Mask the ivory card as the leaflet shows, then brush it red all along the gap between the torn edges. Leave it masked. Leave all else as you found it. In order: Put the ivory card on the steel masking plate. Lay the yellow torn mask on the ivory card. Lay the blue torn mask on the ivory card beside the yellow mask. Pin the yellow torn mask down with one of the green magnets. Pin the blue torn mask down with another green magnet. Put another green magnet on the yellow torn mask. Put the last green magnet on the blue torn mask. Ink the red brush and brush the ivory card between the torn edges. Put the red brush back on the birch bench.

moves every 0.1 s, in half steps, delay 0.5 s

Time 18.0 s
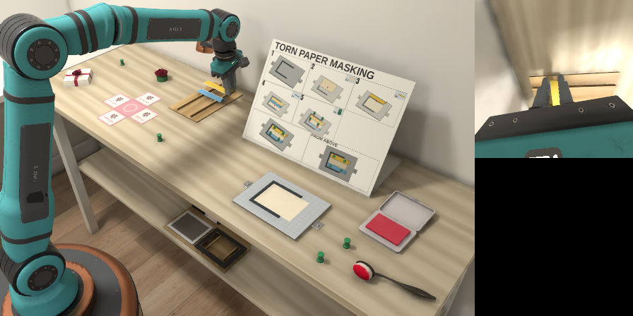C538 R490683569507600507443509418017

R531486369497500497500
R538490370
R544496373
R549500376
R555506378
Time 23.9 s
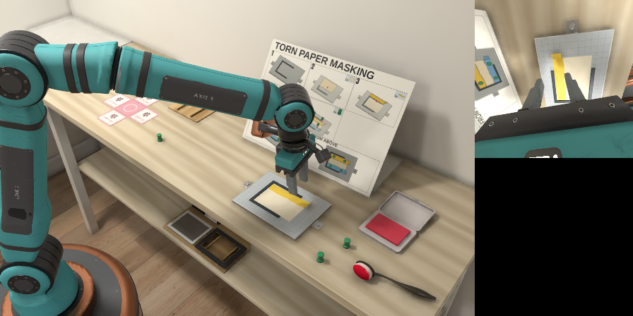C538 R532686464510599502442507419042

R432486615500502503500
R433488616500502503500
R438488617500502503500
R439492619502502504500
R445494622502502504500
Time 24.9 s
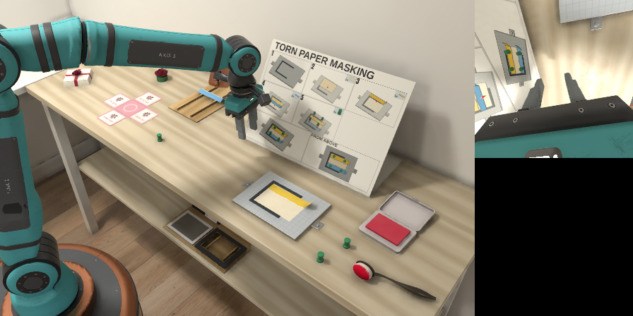C538 R503680510506600500439504421042

R465506627500502503500
R466508628500502503500
R469510628500502503500
R472512625502502504500
R477510611
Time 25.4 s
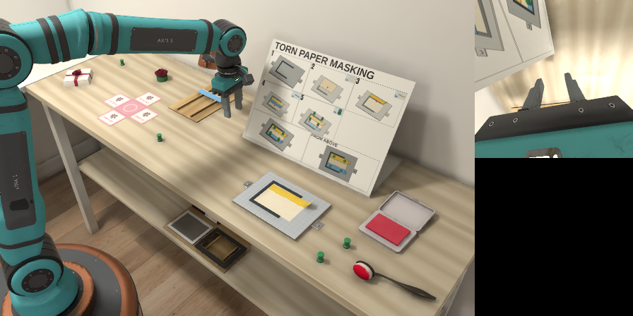C538 R493680538503600500437502422042

R482508588501502501500
R488504553501502501500
R495500523
hold
hold
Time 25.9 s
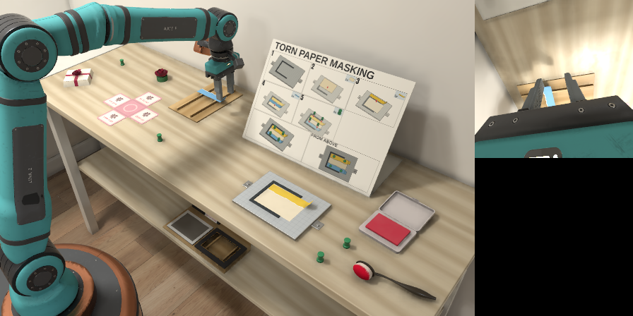C538 R487683566501600499436500423042

hold
R499498499
hold
hold
hold
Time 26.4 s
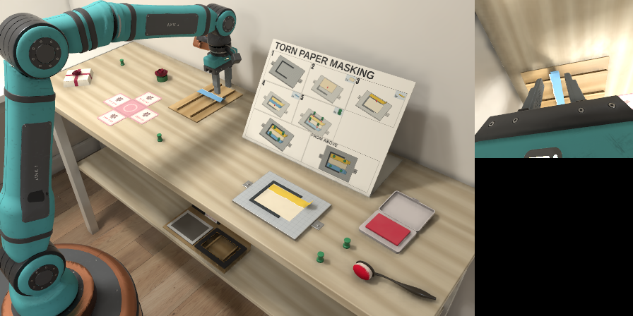C538 R485684575500600500435500424042

hold
hold
R501498496
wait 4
R500522494500502500500
R500544492500506500500
R500556492
R498546496
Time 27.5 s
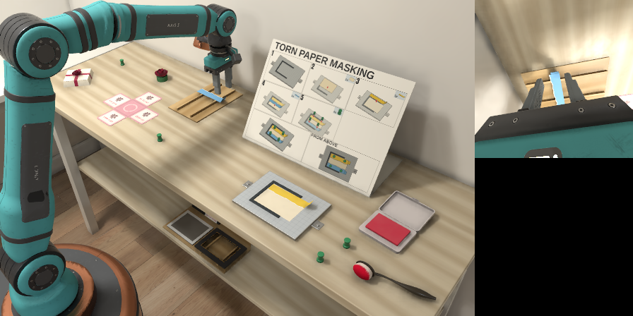C538 R485684575500600500435500424042

R497526497
R499510499
hold
R499498499500500500475
hold
hold
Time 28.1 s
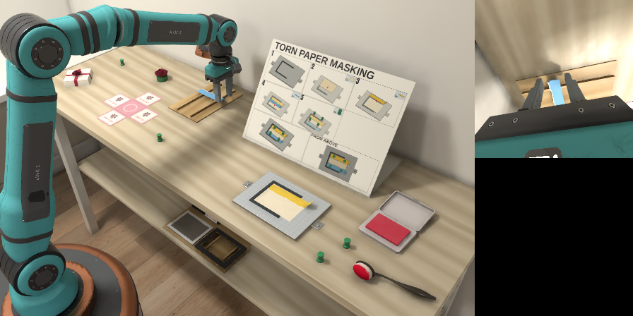C538 R485693574500600500433500426042

hold
hold
hold
R501486473
R500476442
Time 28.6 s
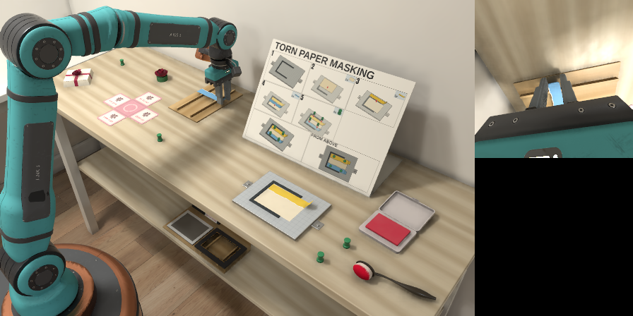C538 R485694574500600500433500426018

R501474404
R500482381499500499500
R507492368
R512496365
R521496365499500499500
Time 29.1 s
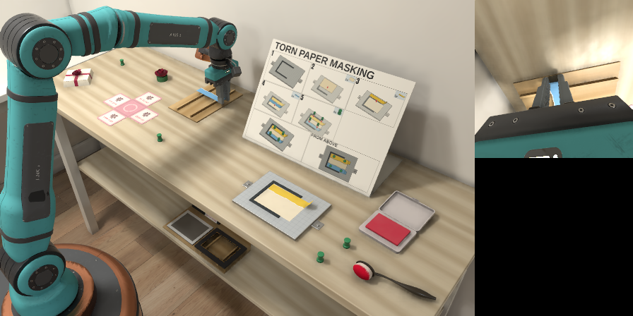C538 R485694573500600500433500425017

R528496366
R535496368497502497500
R538496370
R542498372497502497500
R545496372497500497500
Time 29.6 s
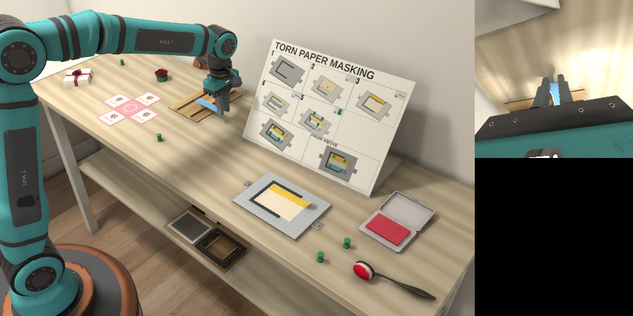C538 R486690549500600500433500425017

R548496372
R552496373497500497500
R555496376
R557496377497500497500
R559496377
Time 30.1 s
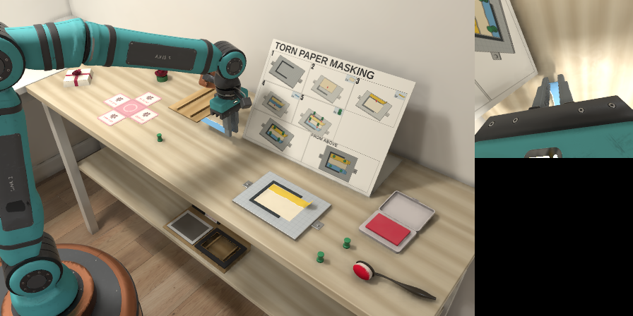C538 R494690517502600499433500426017

R559496377497500497500
R562496377
R562496380497502497500
R564494381
R564496381497500497500
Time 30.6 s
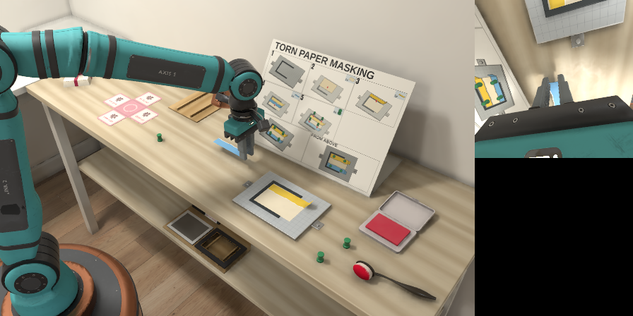C538 R505690492503600498433500426017

R565496380497500497500
R562498383
R556504398
R543510420496500499500
R527508451
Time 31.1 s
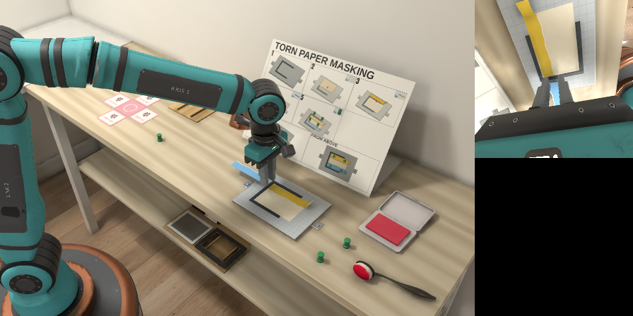C538 R519689463504600497433501426017

hold
R501498496
hold
hold
hold
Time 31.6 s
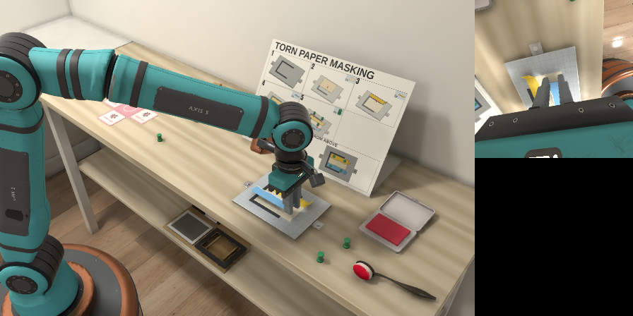C538 R531690442505600497433501426017

hold
hold
R496496502
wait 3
R499506501
R499512501
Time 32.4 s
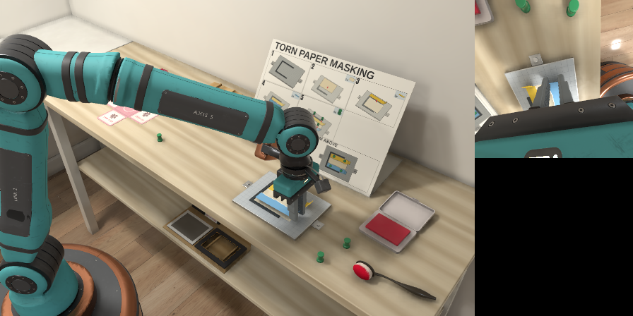C538 R533691439505600495433500426017

R497518500
R497518500500498500500
R493512499
R492504500501496499500
hold
hold
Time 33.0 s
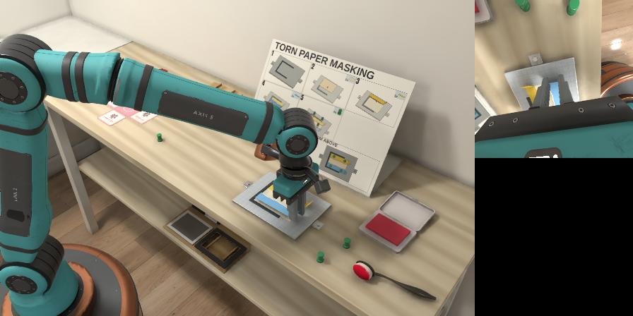C538 R532693439505600495433500426017

hold
R497498500500500500525
hold
hold
hold
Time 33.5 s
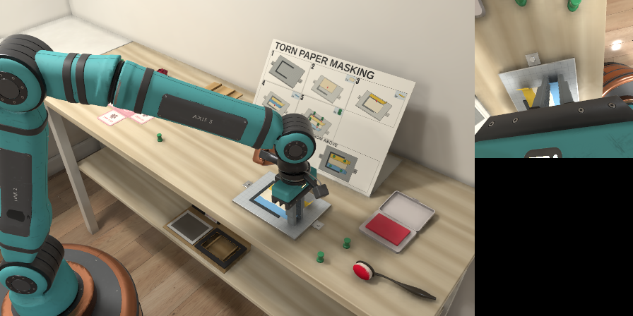C538 R532695439505600496434500425017

hold
hold
hold
hold
R508472494500500500496
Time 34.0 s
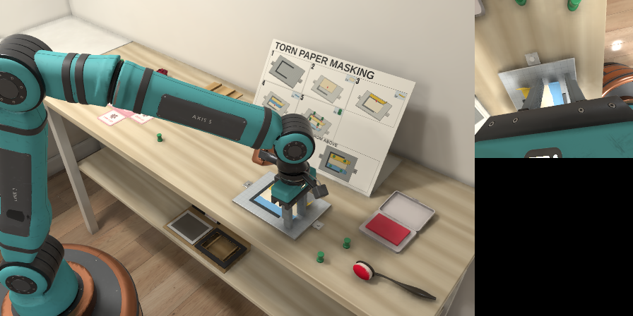C538 R531695439505600496434500425042

R522450485
R553446465503500503500
R579466449503500506500
R602484434504500507500
R606488432506500506500
R592488438504500504500
R572488450503500503500
R545492471
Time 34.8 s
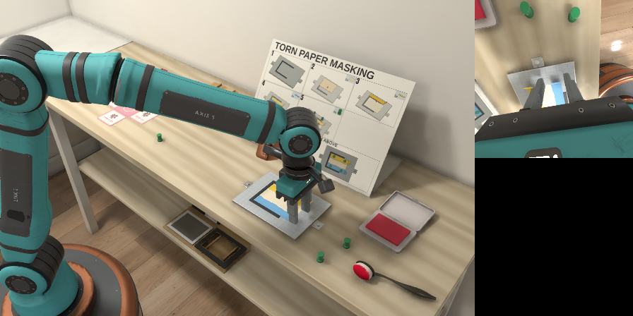C538 R537688435505600497434500425038

hold
hold
hold
hold
hold
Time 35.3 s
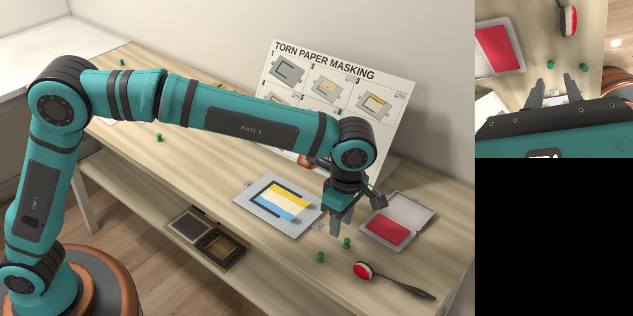C538 R556686423500600500434500425038

hold
R499522499500500500488
R498546496
R498560496
R497550497
R497526500
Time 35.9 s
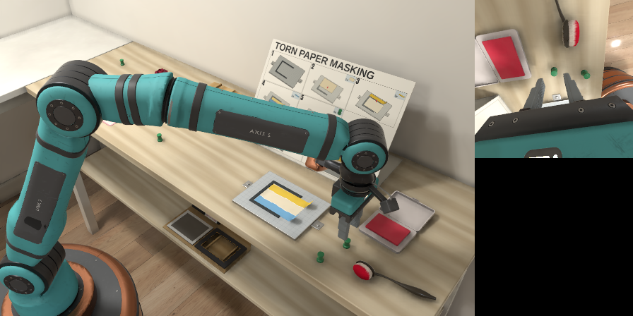C538 R559686421500600500434500425038

hold
hold
R497496500
R497496500500500500474
hold
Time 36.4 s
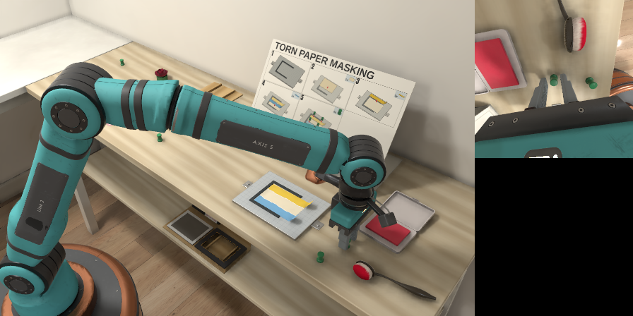C538 R559696421500600500434500425026

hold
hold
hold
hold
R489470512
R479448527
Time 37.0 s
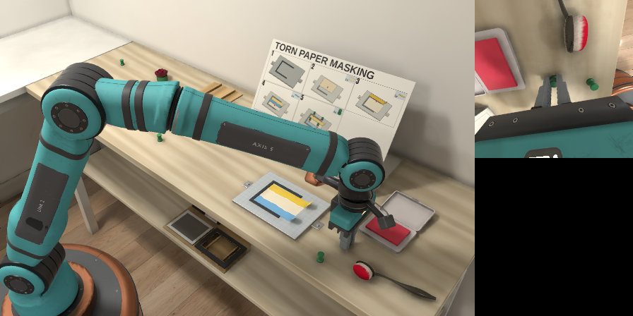C538 R559696421500600500434500425011

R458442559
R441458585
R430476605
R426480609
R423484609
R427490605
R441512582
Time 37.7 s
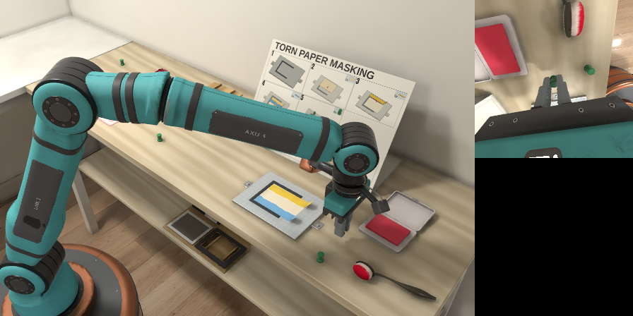C538 R553689429500600500434500425012

R460534556
R479542527
R492532512
R497516503
R497508500
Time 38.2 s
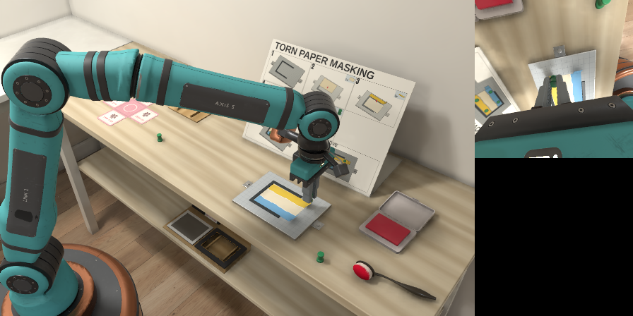C538 R539686450500600499434500425011

hold
hold
hold
hold
hold
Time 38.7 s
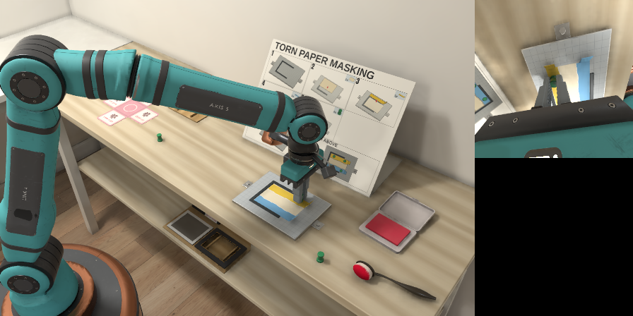C538 R536694456500600500434500425011

R497498500500500500521
hold
hold
hold
hold
hold
